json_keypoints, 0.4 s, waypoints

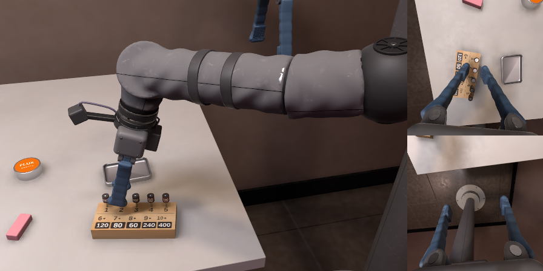R 389 -148 254, 0 0 -100, 0 -100 0, 124. L 726 -14 65, 26 -7 -96, -26 -96 0, 30. Camera 730 565 566, -23 -80 -56, -96 27 0
{"right": {"points": [388.7, -147.9, 374.2, 388.7, -75.9, 254.2, 388.6, -219.9, 254.2]}, "left": {"points": [694.5, -5.6, 180.6, 719.3, -38.4, 65.1, 732.5, 9.5, 65.0]}}

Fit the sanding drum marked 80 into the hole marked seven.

{"left": {"points": [694.8, -5.4, 164.4, 719.9, -38.2, 49.0, 733.0, 9.8, 48.9]}}
